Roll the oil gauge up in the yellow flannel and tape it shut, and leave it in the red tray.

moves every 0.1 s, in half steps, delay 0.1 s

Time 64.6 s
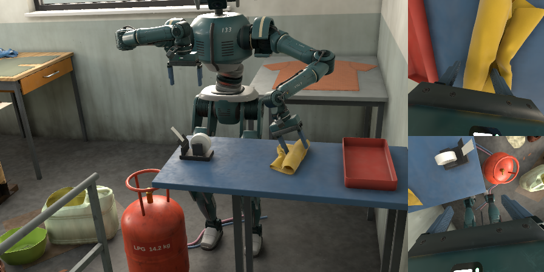C523 R473625675500600501405500533110e411582715 L576682624538591481419542540070e612612680

L495512502
L495514502
L496510503
hold
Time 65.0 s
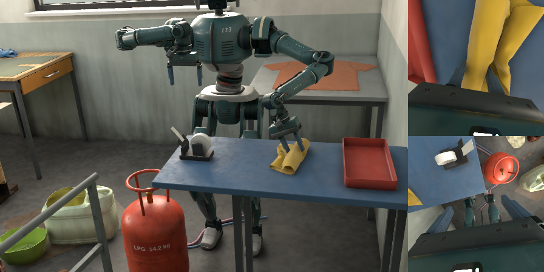C523 R473625675500600500405500533110e411582715 L575684625538590481419543540044e611613680

hold
hold
L489486508
L477464513
L463444518
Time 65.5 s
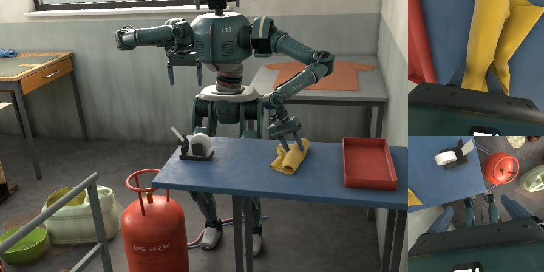C523 R473625675500600501405500533110e411582715 L574683625538591481419542540044e611613680

L450436525
L441438529
L435444531e469488477
L434448533e464488474
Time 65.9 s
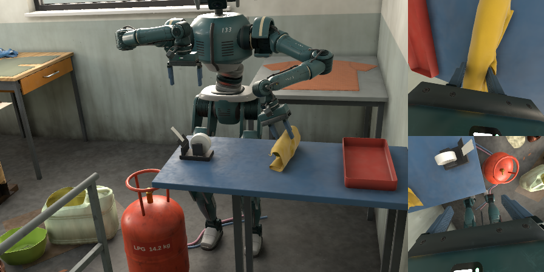C523 R473625675500600501405500533110e411582715 L565671630538591481419542540044e609611677

L434448533e464484474
L434448533e459472471
L437450532e453456470
L445458530e457456474
